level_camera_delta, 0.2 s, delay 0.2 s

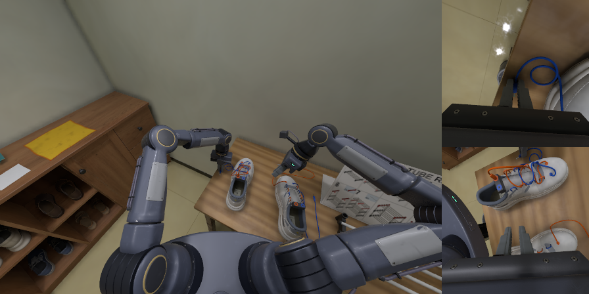R 228 526 321, -42 91 -6, 54 30 78, 13. L -1 723 462, -4 98 -20, 98 0 -20, 8. Base. Head 0 49. Camera 1537, 0 75 66, 100 0 0

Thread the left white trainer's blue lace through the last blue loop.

R500500500 L500492499499497500492 B500500500 E500500
